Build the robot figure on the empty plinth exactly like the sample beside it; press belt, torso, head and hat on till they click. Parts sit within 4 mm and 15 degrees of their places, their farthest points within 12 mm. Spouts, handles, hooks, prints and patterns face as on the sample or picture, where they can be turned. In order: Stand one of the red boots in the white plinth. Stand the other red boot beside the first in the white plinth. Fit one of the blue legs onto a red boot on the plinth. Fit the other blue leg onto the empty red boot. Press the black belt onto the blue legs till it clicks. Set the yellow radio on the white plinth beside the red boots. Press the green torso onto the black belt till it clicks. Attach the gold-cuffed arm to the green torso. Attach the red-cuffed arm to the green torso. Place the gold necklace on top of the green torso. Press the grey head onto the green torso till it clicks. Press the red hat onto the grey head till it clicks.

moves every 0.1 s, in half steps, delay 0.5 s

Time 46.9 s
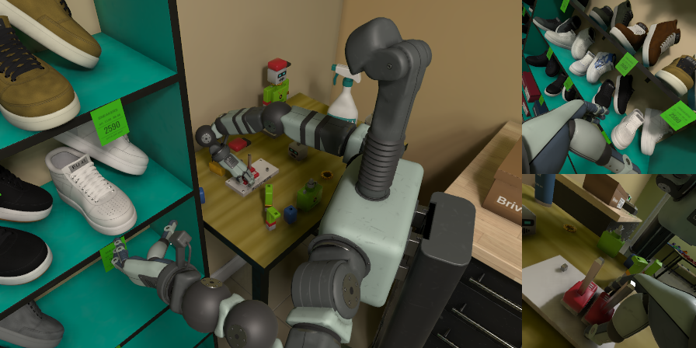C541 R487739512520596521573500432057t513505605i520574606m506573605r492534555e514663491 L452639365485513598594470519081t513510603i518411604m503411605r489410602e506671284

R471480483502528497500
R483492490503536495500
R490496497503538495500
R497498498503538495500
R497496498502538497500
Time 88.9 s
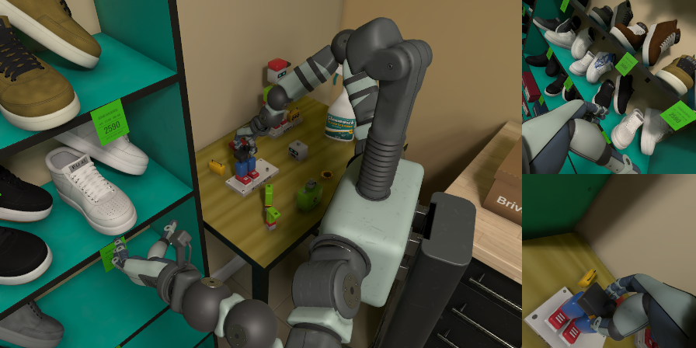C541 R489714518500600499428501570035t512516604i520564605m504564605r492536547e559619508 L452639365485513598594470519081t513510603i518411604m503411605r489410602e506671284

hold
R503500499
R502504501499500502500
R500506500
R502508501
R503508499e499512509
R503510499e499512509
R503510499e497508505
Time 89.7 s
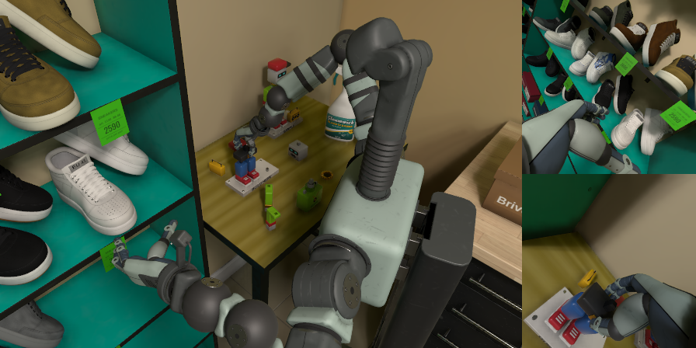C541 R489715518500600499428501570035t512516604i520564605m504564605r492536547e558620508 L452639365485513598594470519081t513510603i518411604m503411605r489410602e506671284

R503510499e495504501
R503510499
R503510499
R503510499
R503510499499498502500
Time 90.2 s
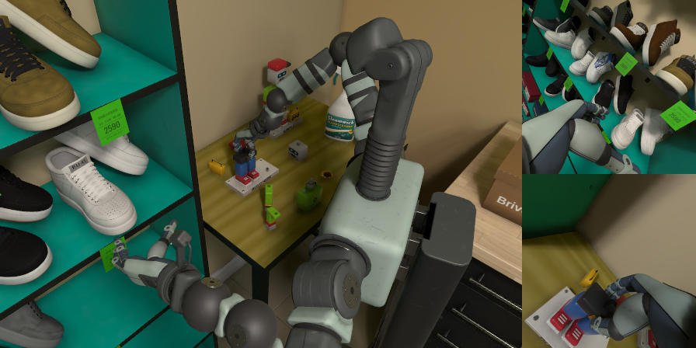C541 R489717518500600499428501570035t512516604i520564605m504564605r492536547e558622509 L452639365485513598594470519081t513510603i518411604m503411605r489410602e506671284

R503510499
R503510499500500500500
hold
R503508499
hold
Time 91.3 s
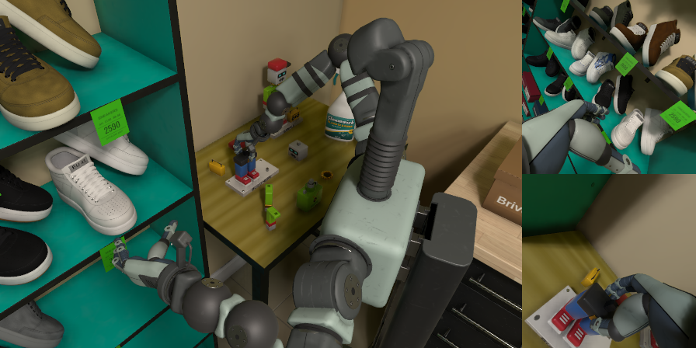C541 R489719518499600499428500569035t512516604i520563605m504563605r492536547e557623510 L452639365485513598594470519081t513510603i518411604m503411605r489410602e506671284

hold
Rt501523494i499489498m501489497
Rt500501500i500500501m500499500
Rt500499500i500501500m500501500
hold
Rt500501500i500501500m500501500
Rt500500499i500501500
R503500499t500497499i500505500m499505500
R503500499t501494500i500506500m500508500r500499504
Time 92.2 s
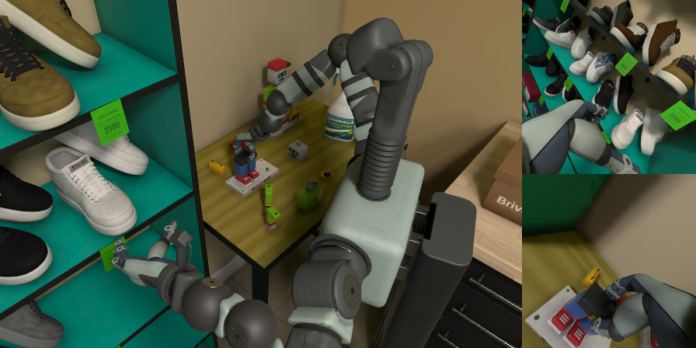C541 R489719518499600499428500569039t512513605i520564606m505564605r492536547e557623510 L452639365485513598594470519081t513510603i518411604m503411605r489410602e506671284

Rt501496500i500505500m500506500r500498505
Rt501499501i500501500m501502500r500498507
Rt500502501i500499500m501498500
Rt500502500i500498500m501497500r500500503
Ri500498500m500497500r500500502
Rt500501500m500498500
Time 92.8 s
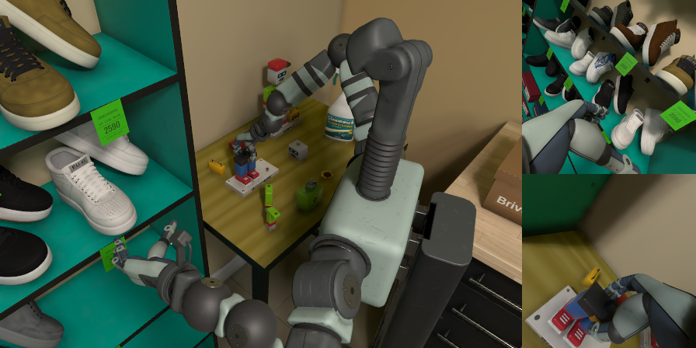C541 R489719518499600499428500569051t512508604i520571606m504572605r492534551e557623510 L452639365485513598594470519081t513510603i518411604m503411605r489410602e506671284

hold
R503494499t500496500i500504500m500504500
R503488499t500492500i500507500m500508500
R503474499t500489500i500510500m500511500
R502456501i500508500
R495444509495500504500m500505500
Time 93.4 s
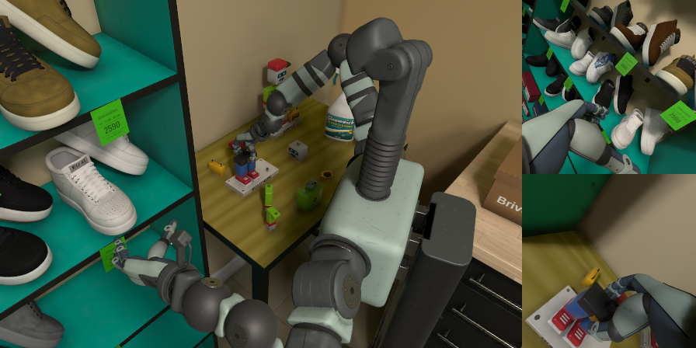C541 R489719518499600499428500569046t513510605i520569606m505568605r492533555e557623510 L452639365485513598594470519081t513510603i518411604m503411605r489410602e506671284

R483438520489498510500
R470448536483496518500t500499500
R455470548478494522500
R447498555474494524500
R446524549471494525500
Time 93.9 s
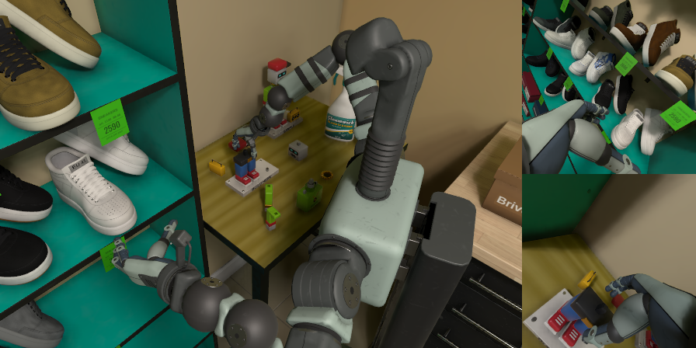C541 R488711518498600498428500569068t513499605i520579606m505579605r492533555e561619508 L452639365485513598594470519081t513510603i518411604m503411605r489410602e506671284

R452544542471494525500
R461560530473494526500
R472570520473494526500
R480576514474494524500
R489572507476496521500
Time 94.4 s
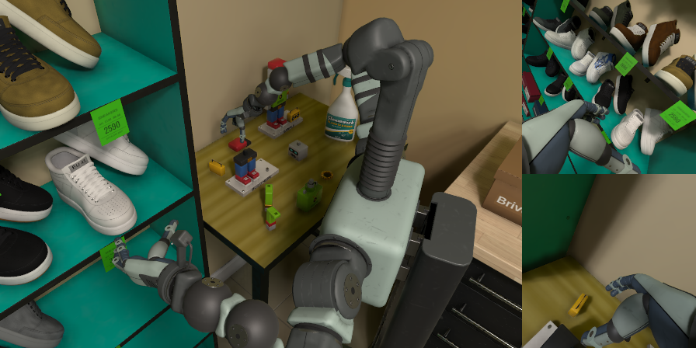C541 R476706529480595477425501566069t512498605i520580606m505580605r492533555e566628515 L452639365485513598594470519081t513510603i518411604m503411605r489410602e506671284

R495564501481498517500
R497546498488498512500
R499530497
R500516496
hold
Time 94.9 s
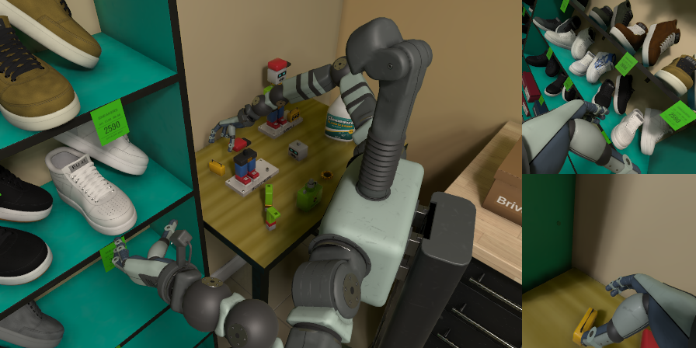C541 R468723534464581454422500562069t512498605i520580606m505580605r492533555e562648521 L452639365485513598594470519081t513510603i518411604m503411605r489410602e506671284

hold
hold
hold
R501504498497500501500
R499510495
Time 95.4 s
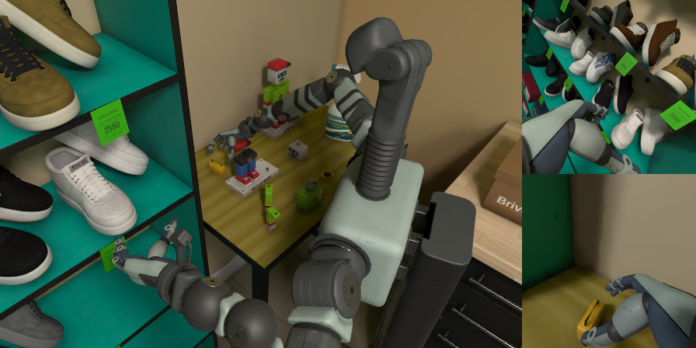C541 R467731534460577450421499561069t512498605i520580606m505580605r492533555e560654522 L452639365485513598594470519081t513510603i518411604m503411605r489410602e506671284

R496520491
R494528490
R494534490
R494532490
R494524490
R497514494500500500500
hold
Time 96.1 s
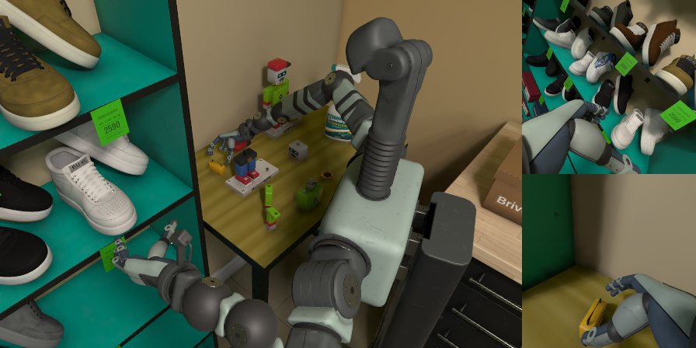C541 R466734533460576449421500561069t512498605i520580606m505580605r492533555e558657522 L452639365485513598594470519081t513510603i518411604m503411605r489410602e506671284

hold
R503500499
hold
Rt500501500m500499500
Rt500504500i500497500m500495500
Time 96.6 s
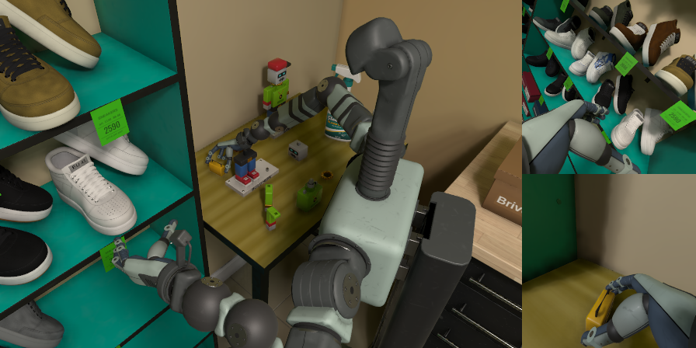C541 R464741531460576449421500561069t512498605i520580606m505580605r492533555e554661521 L452639365485513598594470519081t513510603i518411604m503411605r489410602e506671284

hold
Rt500504500i500497500m500495500
Rt500504500i500497500m500495500
Rt500504500i500497500m500495500
Rt500504500i500497500m500495500
Rt500499500i500497500m500500499
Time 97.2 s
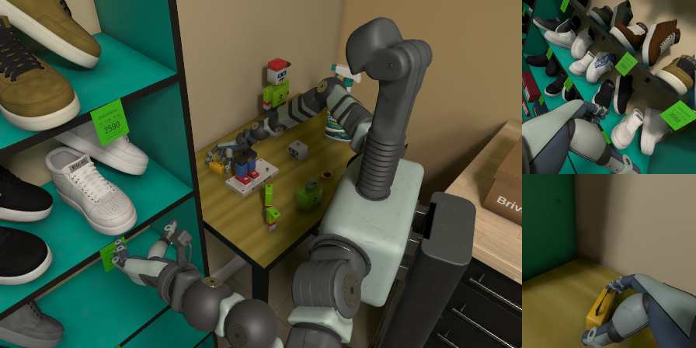C541 R464741531460576449421500561065t513500605i520578606m505578605r492533555e554661521 L452639365485513598594470519081t513510603i518411604m503411605r489410602e506671284

Ri500497500
Ri500496500
hold
Rt500504500i500500499m500498500
Rt500511500i499498500m500495500r500501498
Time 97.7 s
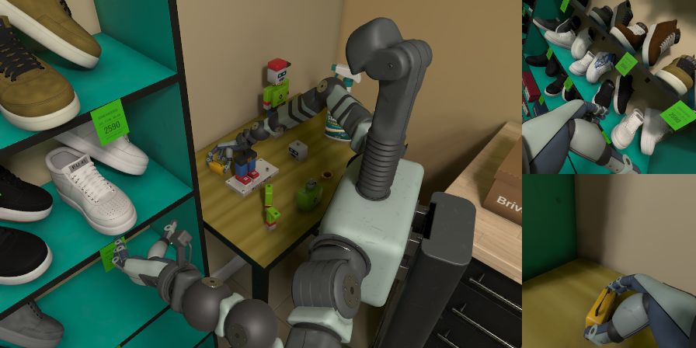C541 R464741531460576449421500561057t513504605i520574606m505573606r492533555e554661521 L452639365485513598594470519081t513510603i518411604m503411605r489410602e506671284

Rt501518500i499495500m500492500r500500497
Rt501518499i499492500m500492499
Rt501518499i499490500m500490499r500500498
Rr500500498
Rr500500498
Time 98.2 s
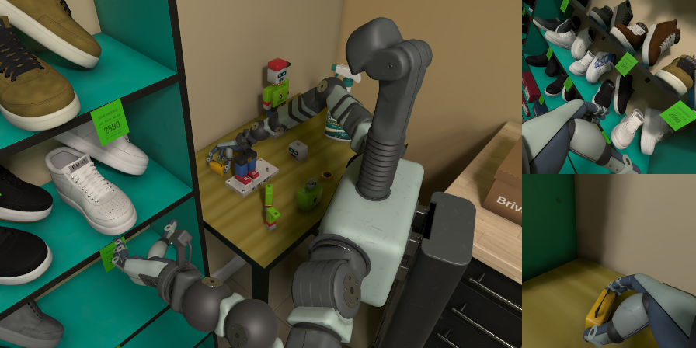C541 R464741531460576449421500561055t513505605i520572605m505572605r492534555e554661521 L452639365485513598594470519081t513510603i518411604m503411605r489410602e506671284

Rr500500498
R503496499
R503490499i500491499r500500498
R503482499
R508466502500502500500
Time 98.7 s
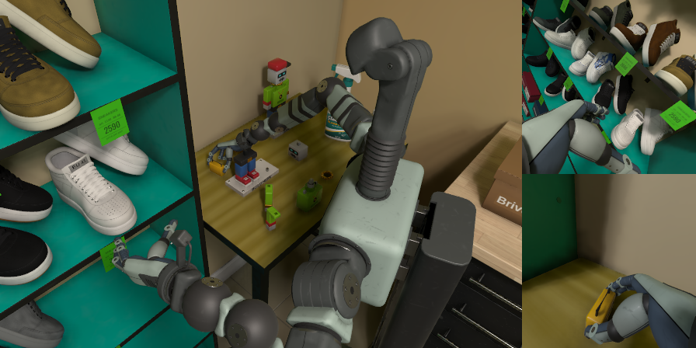C541 R464741531460576449421500561054t513506605i520572606m505572605r492534551e554661521 L452639365485513598594470519081t513510603i518411604m503411605r489410602e506671284

R517452507500506500500t500517498r500501498
R526442511500516500500
R531442511500528500500e559468507
R532444509500534500500
R534448509500536500500t501518499r499501500
R537452508500536500500
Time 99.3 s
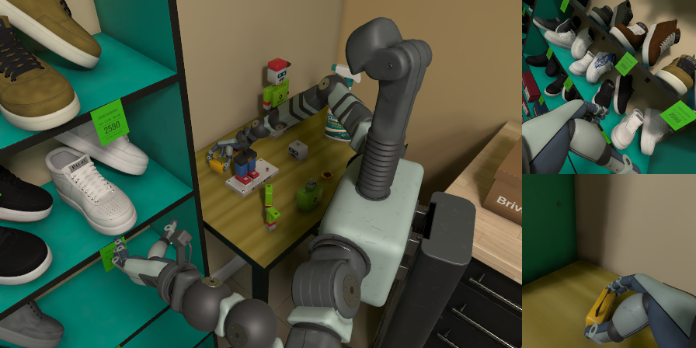C541 R465736531460576449422500562054t513506605i520572605m505572605r492534549e558656522 L452639365485513598594470519081t513510603i518411604m503411605r489410602e506671284

R537454508500536500500
R540456507500536500500
R543460507500536500500
R547464507500536500500
R550468506501536498500
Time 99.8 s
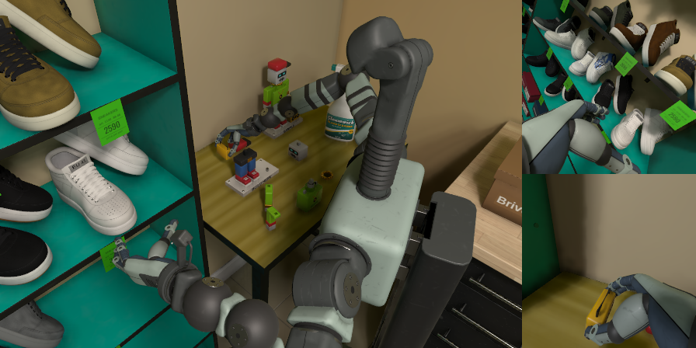C541 R473722534448576462441500581054t512505604i520571605m505571605r491535547e574649523 L452639365485513598594470519081t513510603i518411604m503411605r489410602e506671284

R552474503499538497500
R555478502498538499500
R556486500500536500500
R558496500500536500500
R558506497500538500500
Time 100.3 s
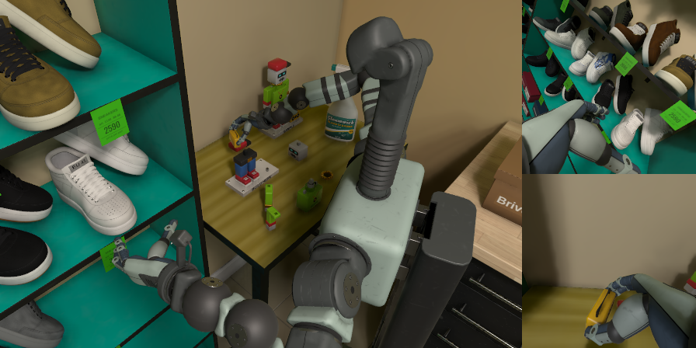C541 R483712537438576481471500596054t512505605i520571605m505571605r491536547e586649522 L452639365485513598594470519081t513510603i518411604m503411605r489410602e506671284

R557512494501538498500
R553520492501536498500
R550526490498538499500
R543534486498538499500e386442481
R538538483500538500500e360446469
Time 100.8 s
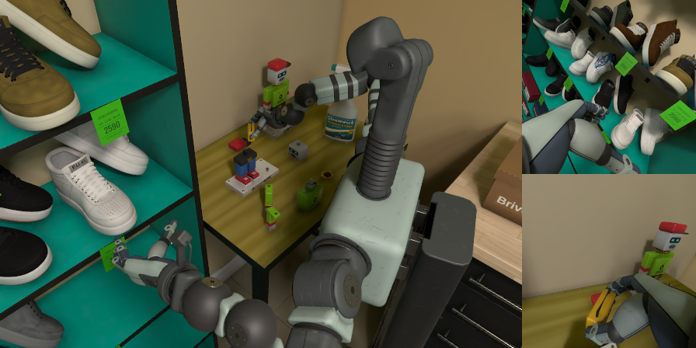C541 R497708538435576502505501600054t512505605i520571605m505571605r491536547e588647521 L452639365485513598594470519081t513510603i518411604m503411605r489410602e506671284

R528544480500538500500e346468458
R520546477500538500500e347492449
R507548472500538500500e351510438
R497548470501536503500e367520431
R485542470501530503500e393522433
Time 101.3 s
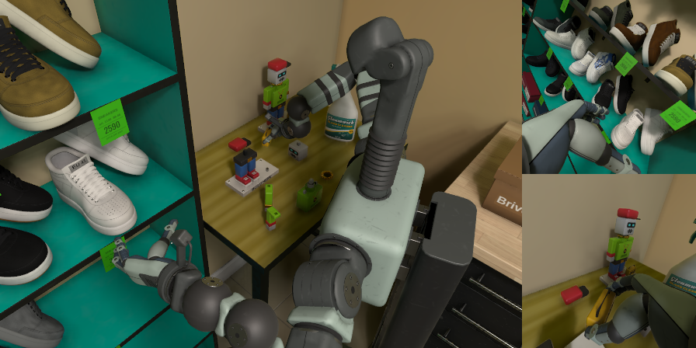C541 R510715537440577523537501593054t512505605i520571605m505571605r491536547e564634517 L452639365484513598594470519081t513510603i518411604m503411605r489410602e506671284

R478534471500520500500e421520442
R478522478498510499500e449512456
R485514486e471506471
R496506495t502518499m499491498r500501499
hold
